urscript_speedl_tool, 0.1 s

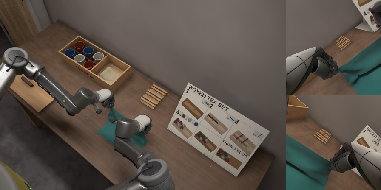R -26 1207 612, 7 100 0, 64 -5 77, 0, tips 17 44 135, 26 55 136, 6 54 136, -11 51 131. L -204 1197 749, 3 100 4, -65 5 -76, 0, tips 18 -48 133, 27 -59 136, 6 -51 134, -11 -51 132. Base. Camera 1300, -2 83 56, 100 2 0

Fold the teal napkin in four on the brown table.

speedl(in_tool([0.002, 0.077, 0.019, 0.08, 0.02, 0.00]), a=5) # right
rq_move(255) # right
set_thumb([0.000, 0.000, 0.000]) # right
set_index([0.000, 0.000, 0.000]) # right
set_middle([0.000, 0.000, 0.000]) # right
set_ring([0.000, 0.000, 0.000]) # right
speedl(in_tool([-0.002, -0.081, 0.020, -0.08, -0.01, 0.00]), a=5) # left
rq_move(255) # left
set_thumb([0.000, 0.000, 0.000]) # left
set_index([0.000, 0.000, 0.000]) # left
set_middle([0.000, 0.000, 0.000]) # left
set_ring([0.000, 0.000, 0.000]) # left
set_base([0.000, 0.000, 0.00])
